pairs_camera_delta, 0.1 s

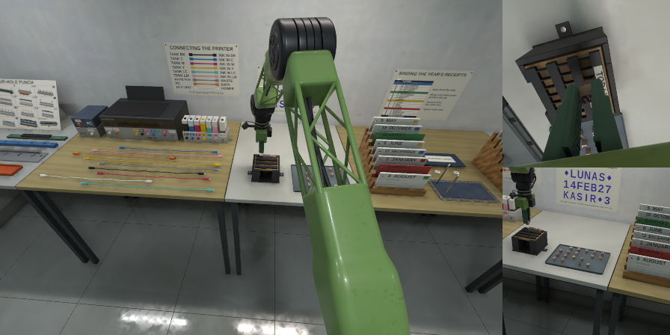R 49 -75 1139, 1 77 64, 8 -64 77, 13. Base. Camera 794, 0 -77 -64

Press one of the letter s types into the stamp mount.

position x=-4 y=+6 z=+7 rotation rx=+0.3 ry=-0.2 rz=+0.2 grip=-13 | base forward=+0 left=+0 turn_left=+0.0
